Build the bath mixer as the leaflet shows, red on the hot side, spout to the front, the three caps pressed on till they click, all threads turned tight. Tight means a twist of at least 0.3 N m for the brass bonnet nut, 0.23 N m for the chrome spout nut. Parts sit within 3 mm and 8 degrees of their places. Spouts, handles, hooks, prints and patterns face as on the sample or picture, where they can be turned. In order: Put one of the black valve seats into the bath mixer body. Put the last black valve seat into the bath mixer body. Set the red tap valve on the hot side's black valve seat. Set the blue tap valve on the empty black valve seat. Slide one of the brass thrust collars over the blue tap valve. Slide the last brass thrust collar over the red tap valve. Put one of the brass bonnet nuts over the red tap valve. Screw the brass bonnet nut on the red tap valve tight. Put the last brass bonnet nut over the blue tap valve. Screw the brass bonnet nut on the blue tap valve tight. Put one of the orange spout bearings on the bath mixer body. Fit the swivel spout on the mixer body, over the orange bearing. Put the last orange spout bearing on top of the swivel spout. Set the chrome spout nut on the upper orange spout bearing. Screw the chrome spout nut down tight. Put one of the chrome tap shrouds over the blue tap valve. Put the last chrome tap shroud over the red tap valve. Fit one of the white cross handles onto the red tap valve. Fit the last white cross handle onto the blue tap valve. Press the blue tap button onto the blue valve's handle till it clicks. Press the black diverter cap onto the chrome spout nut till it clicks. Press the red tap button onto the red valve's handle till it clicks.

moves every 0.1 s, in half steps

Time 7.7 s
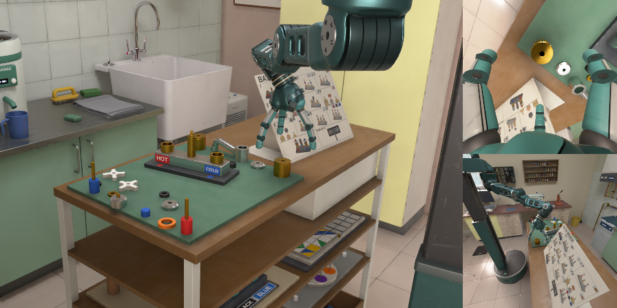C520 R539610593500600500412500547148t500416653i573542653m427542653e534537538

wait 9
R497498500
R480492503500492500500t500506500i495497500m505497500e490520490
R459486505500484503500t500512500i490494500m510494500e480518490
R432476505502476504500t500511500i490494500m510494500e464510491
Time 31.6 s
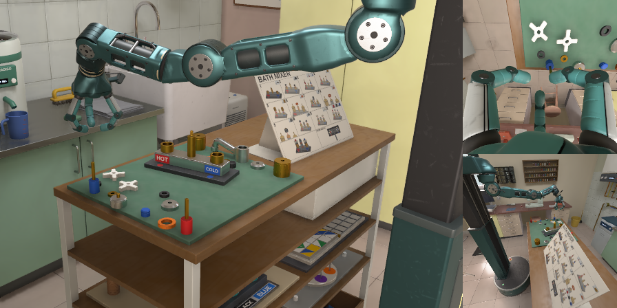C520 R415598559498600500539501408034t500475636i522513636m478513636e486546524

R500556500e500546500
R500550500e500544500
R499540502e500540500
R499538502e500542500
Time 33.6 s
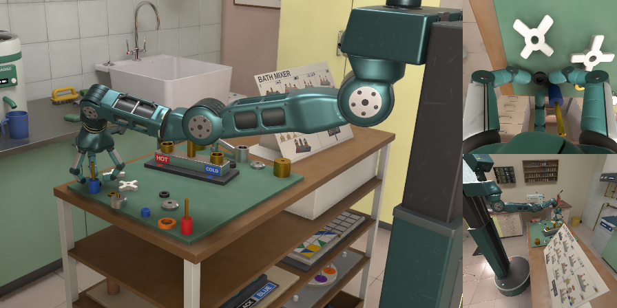C520 R415632558498600501540502408034t500475636i522513636m478513636e487578524

R500524500t500502500i499499500m501499500
R500514500t500503499i497498498m503498498
Rt500500501i500500501m500500501
Ri500500501m500500501
hold
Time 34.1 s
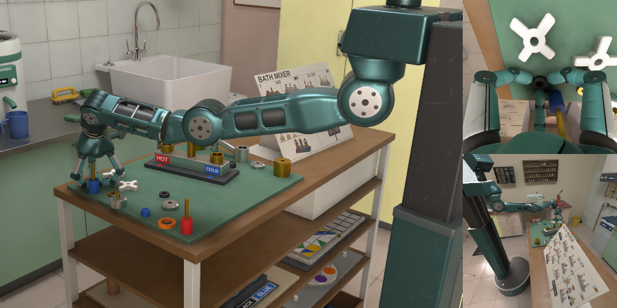C520 R415634558498600502540502408030t500477637i520512637m480512637e487578524

Rt500502500i498499500m502499500
R500502500t500505500i495497500m505497500
hold
Rt500504500i496497500m504497500
Rt500501498i497498497m503498497
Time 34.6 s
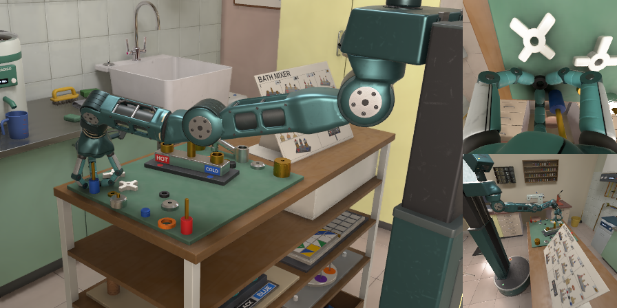C520 R415634558498600502540502408022t500481637i517510637m483510637e487578524

Rt500505495i491495493m509495493
Rt500510493i486492489m514492489
Rt500510493m514492489
Rt500509494i486492490m514492490
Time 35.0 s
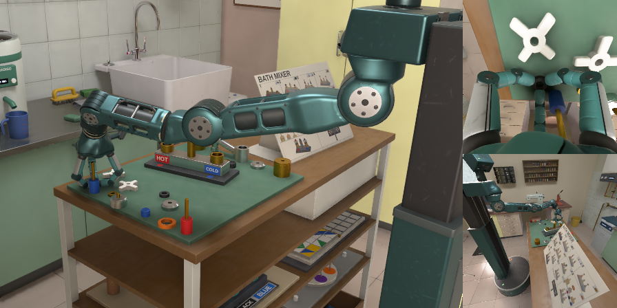C520 R415634558498600502540502408020t500482635i516509636m484509635e487578524

hold
R500498500
hold
R500498500
hold
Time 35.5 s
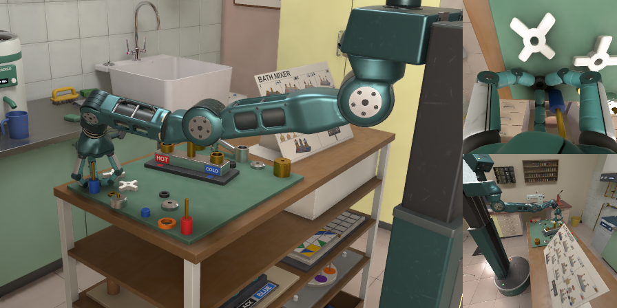C520 R415634558498600502540502408020t500482635i516509636m484509635e487578524

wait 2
R500494500
R500482500e502484501
R500468500e502468501
R500456500e502458501
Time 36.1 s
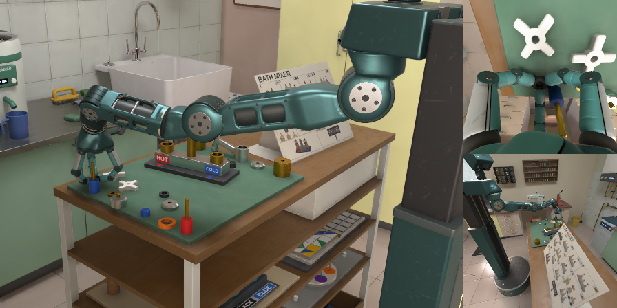C520 R415630558498600502540502408020t500482635i516509636m484509635e487575524

R502448501e500460500
R500450500e500460500
R500460500e500462500
R500466500e502464501
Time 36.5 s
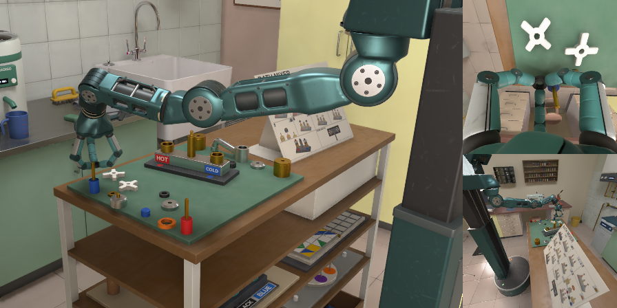C520 R415621558498600502540502408020t500482635i516509636m484509635e487567524

R500466500e502464501
R502462501e502464501
R502458501e502460501
R500456500e500456500
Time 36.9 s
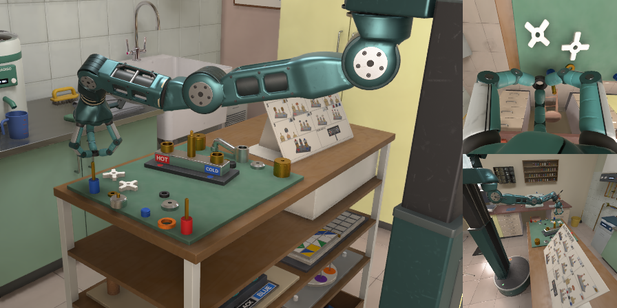C520 R415612558498600502540502408020t500482635i516509636m484509635e487559524

R500462500e500458500
R500460500e500460500
R500460500e500460500
R500462500e500460500
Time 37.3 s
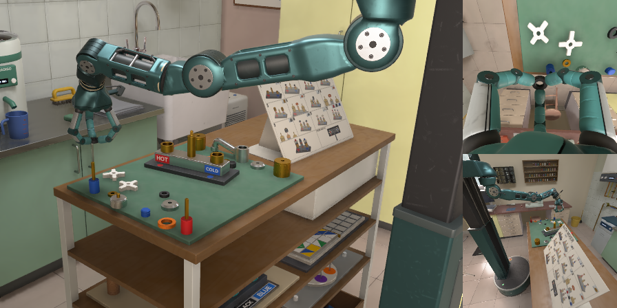C520 R415604558498600502540502408020t500482635i516509636m484509635e487550524

R500462500e500460500
R500462500e500462500
R500464500e500464500
R500472500e502466501
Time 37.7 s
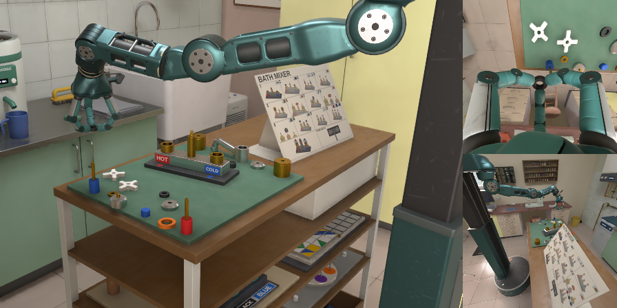C520 R415596558498600502540502408020t500482635i516509636m484509635e487542524

Rt500509495i486491489e502474501
hold
hold
R500498500
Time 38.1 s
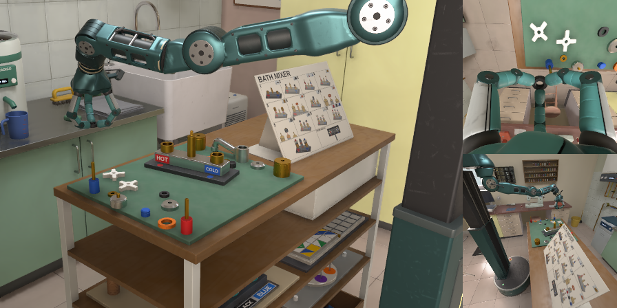C520 R415595558498600502540502408020t500482635i516509636m484509635e487539524

hold
hold
R506494506
R518486515
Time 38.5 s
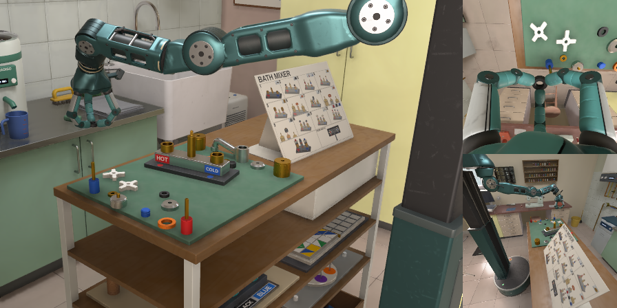C520 R415594559498600502540502408020t500482635i516509636m484509635e487540524

R537494534500498500500
R556508551
R569522564498496499500
R574528568497496501500
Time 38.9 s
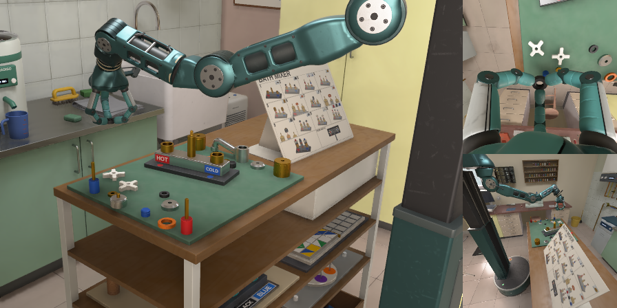C520 R425595568498600501542502409020t500482635i516509636m484509635e494554529

R574532568498496499500
R575534566500496500500
R572534567500496500500
R573536565500496500500
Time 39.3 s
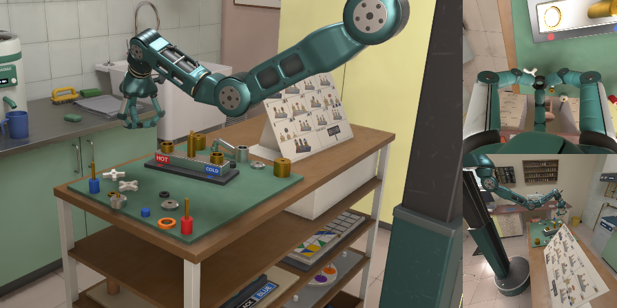C520 R441602582497600500544502410020t500482635i516509636m484509635e505566536

R569534564500496500500
R564534560500496500500
R551526547
R538520532500498500500
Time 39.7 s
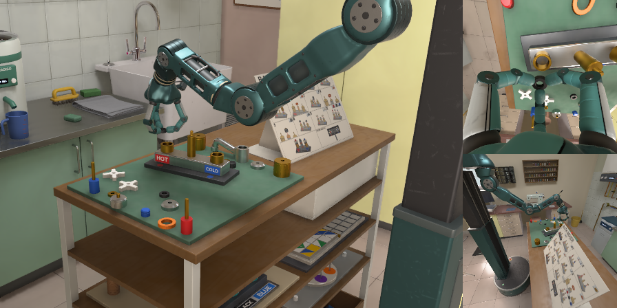C520 R454609595497600500546501411020t500482635i516509636m484509635e515572541

R518510517
R506504506
hold
hold
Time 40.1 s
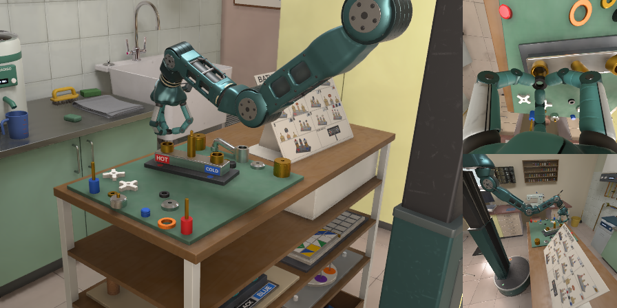C520 R457610597497600500547502412020t500482635i516509636m484509635e516573542

hold
R498512499
R497526501501500498500i486491488
R498534499
R498530499
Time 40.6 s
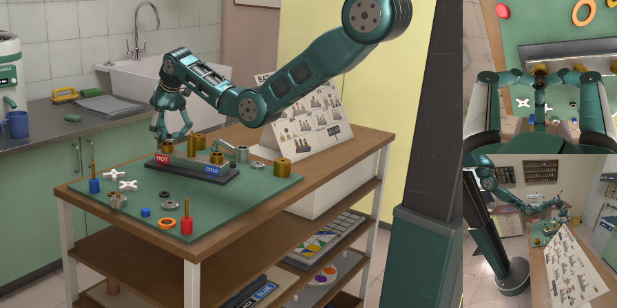C520 R456615597498600500547501412020t500482635i516509636m484509635e516573541

R500522500
R502514501i486491488
Ri486490488
R500502500i486490488
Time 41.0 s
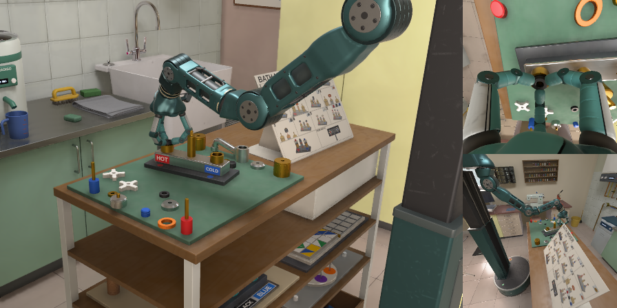C520 R457618597498600501547501412020t500482635i516509636m484509635e517574541

Ri486490488
Ri486490488
Rt500507497i489493492m510493493
R500498500t500502499i496497498m504498498
R500496500t500499500i501500500m499500500
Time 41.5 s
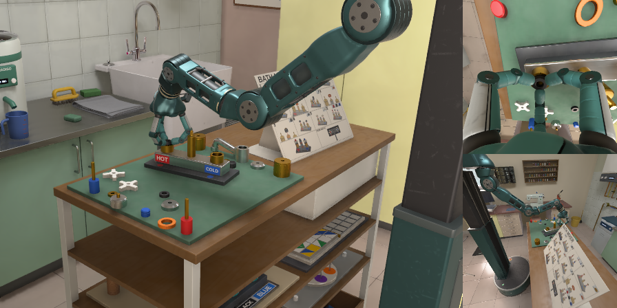C520 R456618597498600501547501412020t500481636i516509636m484509636e517574541

R500496500t500499500
R500496500t500498500i502501500m498501500
R500490500t500498499i502501499
R500482500t500497499i503502499m497502499
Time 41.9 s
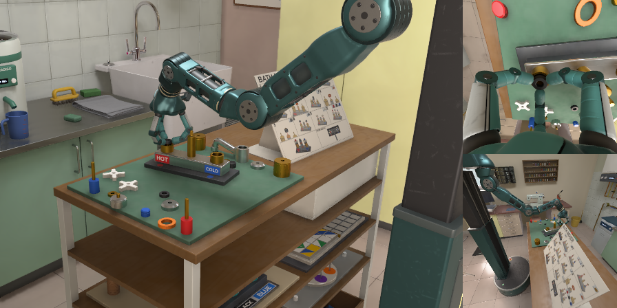C520 R456617597498600500547501412025t500479636i518510636m482510636e517574541

R501468498t500497500i502501500m498501500
R501456492i502501501m498501501
R502448465t500498501i502501501m497501501
R505452436500502500500t500498501i502501501
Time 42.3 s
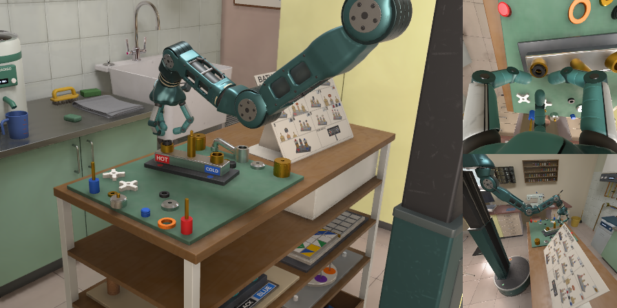C520 R457608594498600501547502412031t500476636i520512636m480512636e516573540

R507480412499504497500
R508512397499506497500
R509538395499506497500
R507548399499506497500
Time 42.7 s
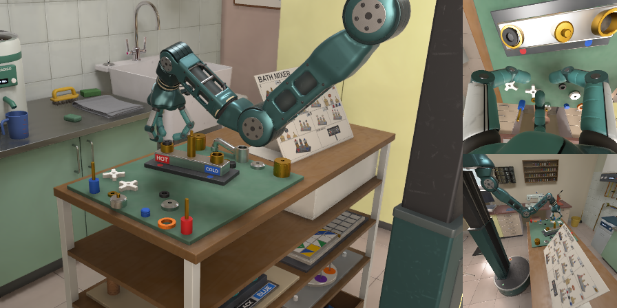C520 R458609574498600501544502410034t500475637i522512637m478513637e518581529

R507554405
R507558407499504497500
R507558412499504497500
R506556420498504499500
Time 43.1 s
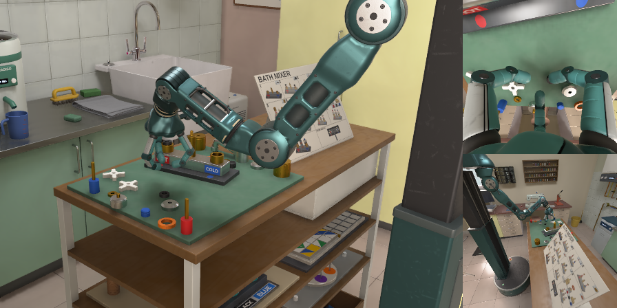C520 R460621554500600501541501409034t500475637i522512637m478513637e524589517

R504544440
R503530461498502499500
R502514482
hold
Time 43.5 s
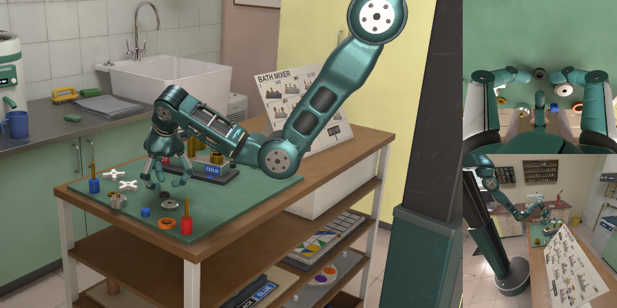C520 R460627545500600500539500408034t500475637i522512637m478513637e528591513

R500500500
hold
hold
R499516502
R499532502502500501500t500501500
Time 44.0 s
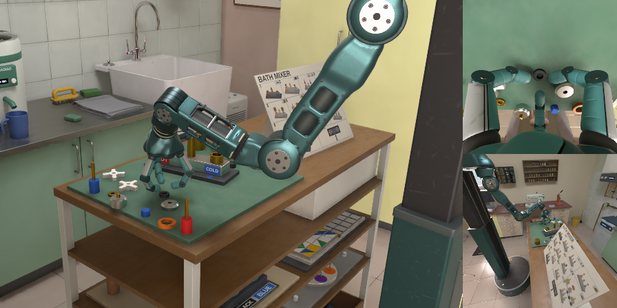C520 R460630545500600500539500408034t500475637i522512637m478513637e528592513

R499534502t500503499i497498499m503498499
R500524500t500502500i499499500m502499500
R500512500t500502499i497498498m503498498
Rt500500501i500500501m500500501
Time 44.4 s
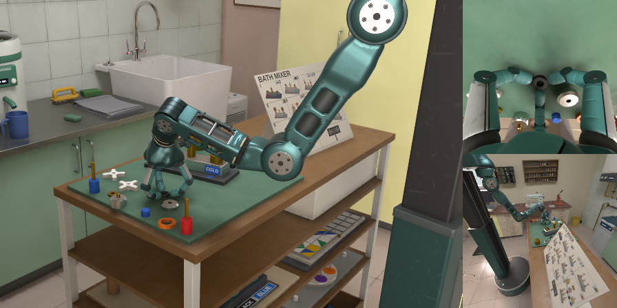C520 R460634545500600500539500408030t500477637i520511636m480512637e529592512

Ri501500500
R500500500m499500501
Rt500503500i498499500m502499500
Rt500505500i496498501m505497500
Rt500505500
Rt500504500i496497500m505497500
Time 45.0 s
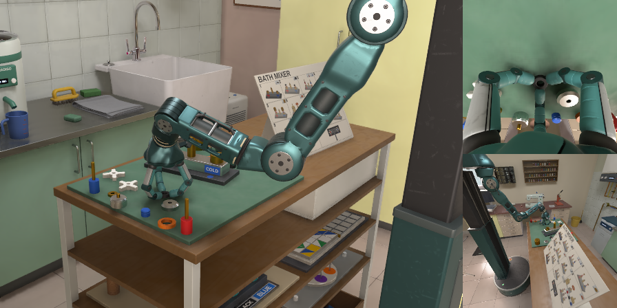C520 R460634545500600501539501408022t500481637i517510637m483510637e529592512

Rt500500499i499499499m501499499
Rt500503496i493496495m507496495
R500502500t500508494i488493491m512493491
Rt500511493i485491489m515491489
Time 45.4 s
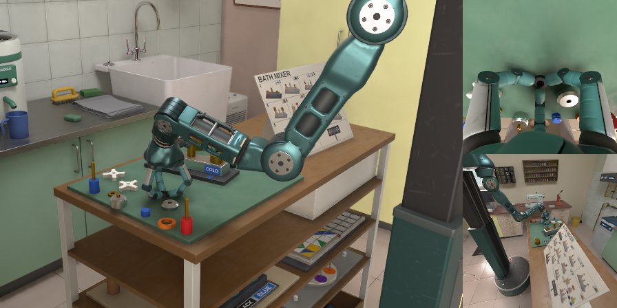C520 R460634545500600501539501408020t500482636i516509636m485509636e529592512

Rt500510494
hold
R500498500
hold
R499494502
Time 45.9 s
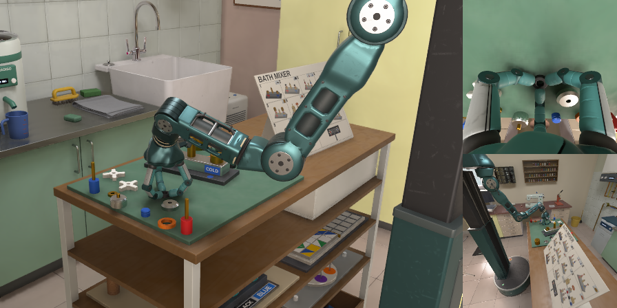C520 R460634545500600500539500408020t500482636i516509636m485509636e529592512

R503478503
R509458510
R526440528
R546432550
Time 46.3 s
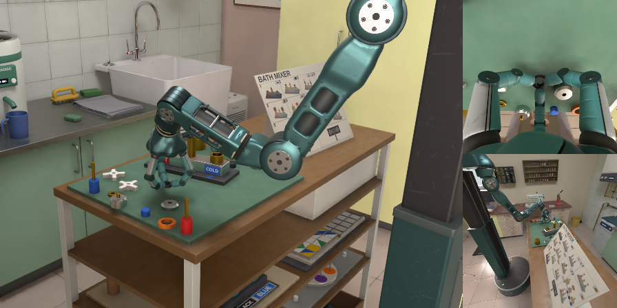C520 R463626548500600501540501408020t500482636i516509636m485509636e529592513

R561436563
R569446570
R571456575
R573462576
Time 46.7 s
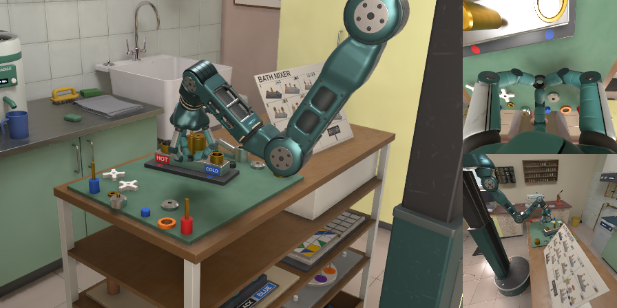C520 R476614562499600500540501408020t500482636i516509636m485509636e533593520

R571470575
R568478572
R553490556
R534500535
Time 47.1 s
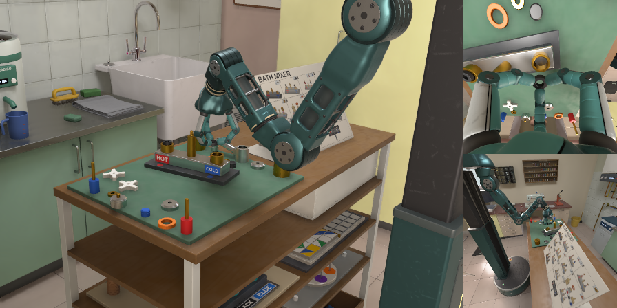C520 R490610577499600500540500408020t500482636i516509636m485509636e537593527

R516502516
hold
hold
hold
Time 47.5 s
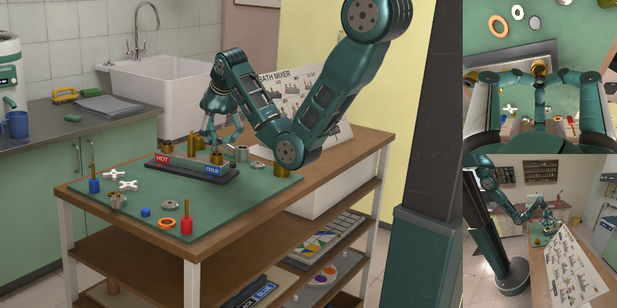C520 R492610579500600500540500408020t500482636i516509636m485509636e538593527

hold
R499518502
R499532502498500499500
R500536500
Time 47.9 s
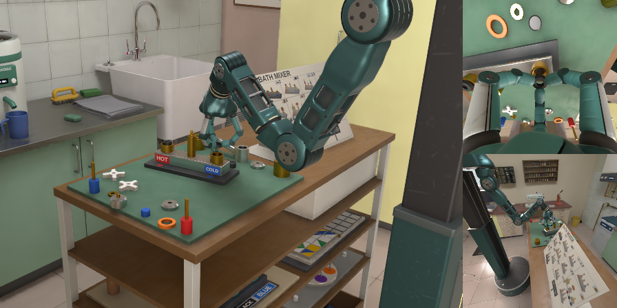C520 R492613579500600500540500408020t500482636i516509636m485509636e539593526

R500530500
R500522500
R500514500
hold
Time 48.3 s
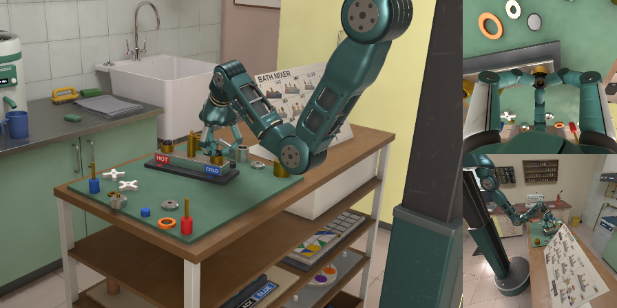C520 R492618579500600500540500408020t500482636i516509636m485509636e541594525

hold
R500502500
hold
Rt500507496i489493492m511493492
R500500500t500502499i496497498m504497498
R500498500t500499500i501500500m499500500
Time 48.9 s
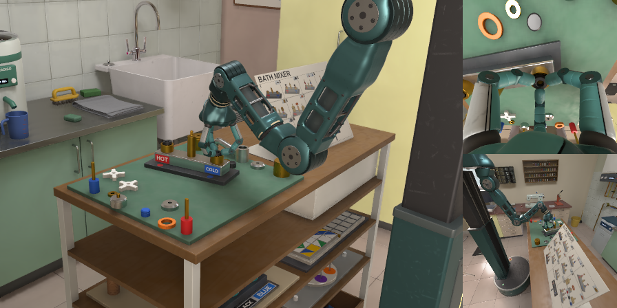C520 R492618579500600500540500408020t500482636i516509636m485509636e541594525

Rt500498500
R499496502t500498500i502501500m498501500
R500490500t500498500i502501500m498501500
R499482497t500496500i504502500m496502500
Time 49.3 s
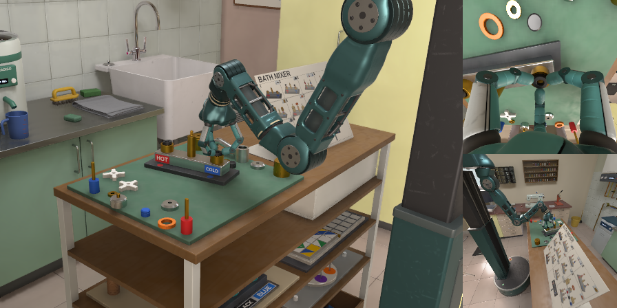C520 R492617579500600500540500408024t500479636i518510636m483510637e541594525

R497478484500496500500i503502500
R493474464500492500500t500503501i497498500m502499500
R488476430500484500500t500504499i495497498m505497498
R482482405500478500500t500502500i498499500m502499500
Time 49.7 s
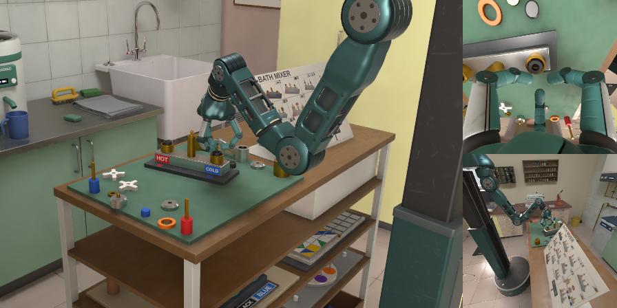C520 R491612571500600500545500411024t500480636i518510636m483510636e540595523

R480488392500476500500t500501499i498499499m502499499
R480492387498476499500t500505497i493496496m507496496
R480496385498476499500t500499500i499499500m501499500
R480498387498474499500t500503498i495497497m506497497
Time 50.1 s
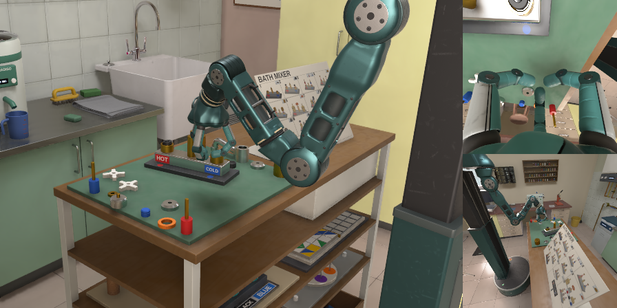C520 R486610548500600500560500420015t500483634i513508634m487507634e542597513

R480500387498474499500t500499502i503502502m497502502
R478500387498474499500i503502502m497502502
R478502387498476499500
R479502389500476500500
